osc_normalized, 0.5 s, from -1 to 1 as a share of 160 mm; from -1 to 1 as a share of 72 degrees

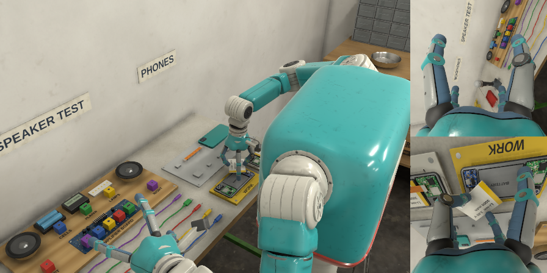R 349 -168 42, 1 0 -100, 85 52 0, 42, tips 0 -26 123, 81 0 120, 0 29 123, -83 0 119. L 231 468 349, 87 -38 -30, -48 -80 -38, 126, tips 0 73 123, 73 0 123, 0 -73 123, -73 0 123. Base. Camera -139 823 902, 43 -70 -56, -86 -52 -2

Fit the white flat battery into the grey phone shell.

[-0.115, 0.250, -0.047, 0.001, -0.004, -0.438, 0.57, 0.000, 0.000, 0.000, 0.000, 0.000, 0.000, 0.000, 0.000, 0.000, 0.000, 0.000, 0.000, 0.000, 0.000, 0.000, 0.000, 0.000, 0.000, -1.00, 0.000, 0.000, 0.000, 0.000, 0.000, 0.000, 0.000, 0.000, 0.000, 0.000, 0.000, 0.000, 0.000, 0.000, 0.000]
